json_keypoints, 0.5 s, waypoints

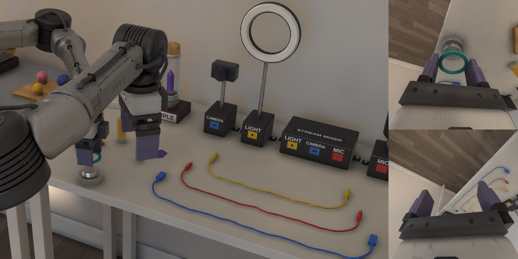R 457 -329 319, 0 0 -100, 0 100 0, 94. L 430 34 76, 0 -1 -100, 49 87 0, 57. Base. Camera 216 -1191 828, 33 81 -48, 94 -34 6
{"right": {"points": [456.9, -329.0, 439.1, 457.0, -386.3, 319.3, 457.0, -272.3, 319.0]}, "left": {"points": [430.0, 34.7, 196.0, 449.2, 67.9, 75.8, 411.3, 0.4, 76.1]}, "base": [0.0, 0.0, 0.000]}

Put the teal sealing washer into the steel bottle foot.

{"right": {"points": [456.6, -328.3, 438.6, 456.7, -385.4, 318.6, 456.7, -271.4, 318.5]}, "left": {"points": [429.6, 32.1, 184.2, 446.4, 61.2, 64.1, 413.5, 2.3, 64.2]}, "base": [0.0, -0.1, 0.000]}
